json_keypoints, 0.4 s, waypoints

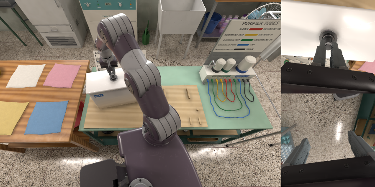R 293 -307 451, 0 0 -100, 0 100 0, 94. L -88 634 340, 1 0 -100, -99 14 -1, 17. Base. Head 76 60. Camera -45 67 1001, 12 49 -86, 97 -24 0
{"right": {"points": [292.6, -306.5, 571.4, 292.5, -363.6, 451.5, 292.5, -249.6, 451.4]}, "left": {"points": [-89.6, 633.7, 459.7, -106.6, 636.9, 339.6, -70.4, 631.8, 339.9]}, "base": [0.0, 0.0, 0.000], "head": [1.324, 1.042]}

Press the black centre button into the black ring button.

{"right": {"points": [292.6, -306.5, 571.5, 292.5, -363.5, 451.5, 292.5, -249.5, 451.5]}, "left": {"points": [-89.7, 633.6, 429.8, -98.6, 635.6, 309.7, -78.3, 632.7, 309.9]}}
